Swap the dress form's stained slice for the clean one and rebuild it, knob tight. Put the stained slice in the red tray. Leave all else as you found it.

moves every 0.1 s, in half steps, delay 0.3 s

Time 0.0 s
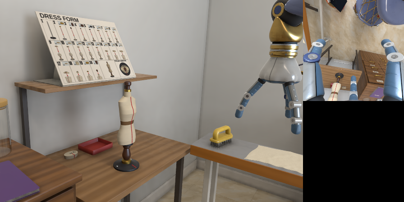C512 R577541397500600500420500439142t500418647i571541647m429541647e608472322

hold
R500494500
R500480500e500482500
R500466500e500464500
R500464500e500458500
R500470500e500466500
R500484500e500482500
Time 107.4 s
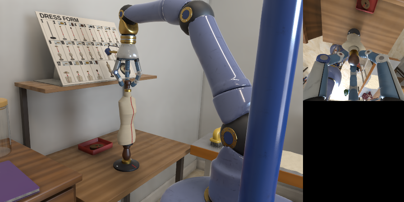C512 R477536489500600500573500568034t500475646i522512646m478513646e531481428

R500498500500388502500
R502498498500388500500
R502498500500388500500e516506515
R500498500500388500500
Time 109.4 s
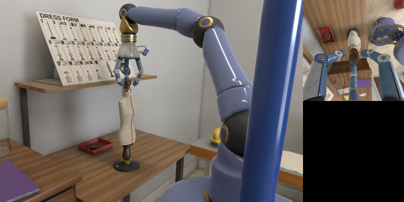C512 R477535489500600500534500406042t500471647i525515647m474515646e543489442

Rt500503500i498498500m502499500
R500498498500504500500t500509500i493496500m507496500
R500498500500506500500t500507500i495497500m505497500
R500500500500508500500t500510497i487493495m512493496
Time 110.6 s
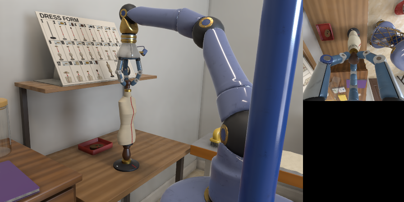C512 R477535489500600500533500406021t500482645i516509646m483510645e543489442

R500498500500574500500
R500498500500590500500t500515492i479490487m519488488
R500498500500600500500t500518491i476488485m522486486
R500498500500606500500t500520489i473487482m524485483
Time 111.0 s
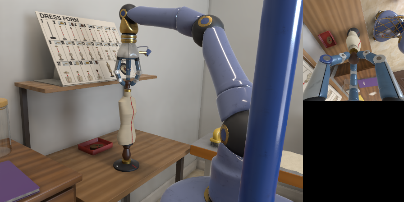C512 R477535489500600500508500400021t500482645i517509646m484510645e542488441

R498498500500606500500t500521488i472486480m526484481e491494492
R498498500498606500500m525484482
R498498500498604500500
R498498500500606500500i471486480
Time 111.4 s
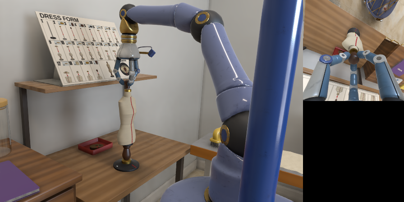C512 R477535489500600500430500428021t500482645i517508645m484510645e541485438

R498498500500606500500
R498498502500604500500
R498498502500606500500
R498498502500604500500
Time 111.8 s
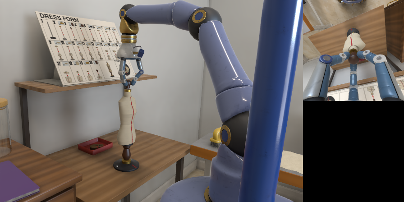C512 R477535488500600500400500501021t500482645i517508645m484509645e539483435

R498498502500606500500
R498498502500606500500m526484481e493498495
R498498502500606500500
R498498502500606500500
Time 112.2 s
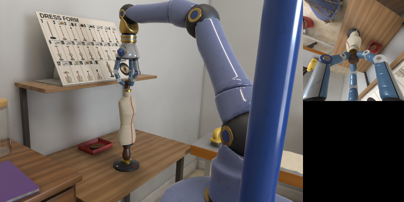C512 R477535488500600500432500573021t500482645i517508645m484509645e536482432

R498498502500604500500
R498498502500606500500
R498498500500606500500
R500498500500604500500
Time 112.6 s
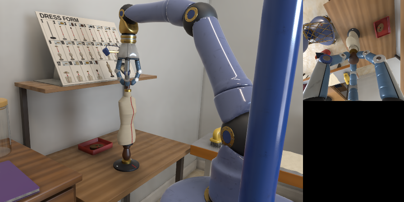C512 R477535488500600500507500600021t500482645i516508645m483509645e534481430

R498498500500604500500
R498500500500606500500
R498500500500600500500
R498498500500560500500
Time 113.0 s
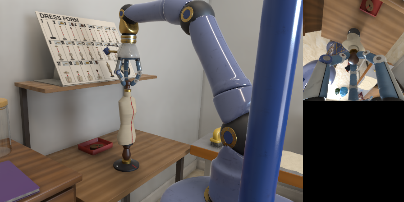C512 R477535489500600500577500564021t500482645i516508645m483509645e531480428

R498498500500518500500
hold
hold
R498498500500496500500t500511495i484492492m515491492e505502505
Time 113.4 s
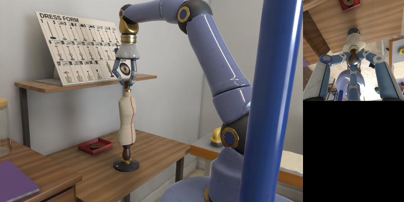C512 R477535489500600500599501511021t500482645i516509645m483509645e529480426

R498498500500492500500t500499500i499500500m501500500
R498500500500486500500i501500500m499500500
R500500500500476500500t500498500i501500500m499501500
R500500500500456500500t500498499i501500499m499501499
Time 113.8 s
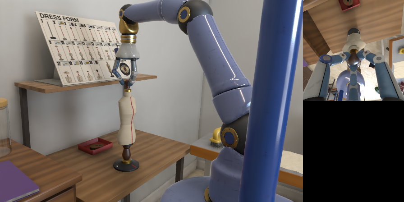C512 R477535489500600500599500512021t500482645i516509646m483510645e530480427

R500500500500436500500t500497500i502500500m499501500
R500500500500416500500t500493501i507504500m495504500
R500500500500398500500t500493502m493505501
R502500500500390502500t500494501
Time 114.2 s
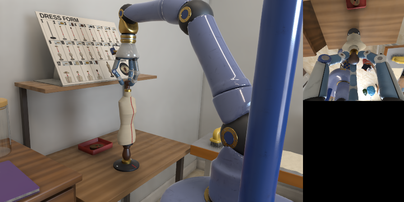C512 R477535489500600500593500538026t500480645i518510646m480511646e530480427

R502500500500388502500m497501501
R500500500500388500500t500498500e514506515
R500500500500388500500
R502498500500390500500m501500500
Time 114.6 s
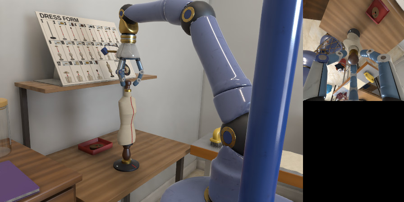C512 R477535489499600500539500592041t500472646i525514646m474515646e532481429

R500498500502390500500
R498500500500388502500
R500500500500388500500
R502500500502390500500
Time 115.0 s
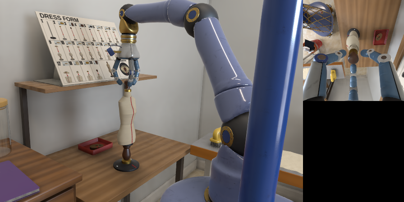C512 R477535489500600500455500589042t500471646i525514646m474515647e535481431

R502500500500388500500e515508517
R500498500500388500500
R500500500500390500500
R500500498500390500500
